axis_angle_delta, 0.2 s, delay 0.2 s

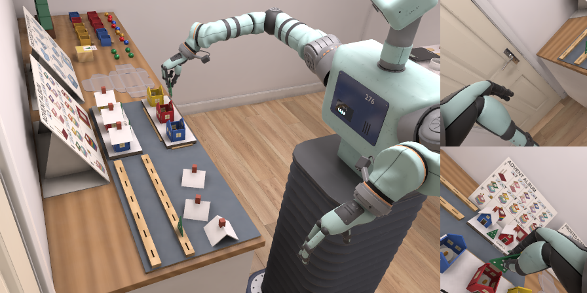R 418 -528 185, 8 0 -100, 99 -12 8, 0, tips 12 34 105, 14 45 106, 6 36 55. L 405 315 285, 0 0 -100, -100 0 0, 81, tips 13 10 103, 18 -89 104, 3 -90 105. Base. Camera 813 633 849, -37 -70 -60, -91 41 8

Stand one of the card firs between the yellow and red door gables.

right position: -3.1 -7.7 -4.3; rotation: -0.75 0.56 -0.35 0.5; thumb: 0.1 0.7 -0.2; index: 0.1 -0.8 -0.3; middle: 0.0 0.0 0.0
left position: 0.0 0.0 0.0
base: 0.0 0.0 0.0
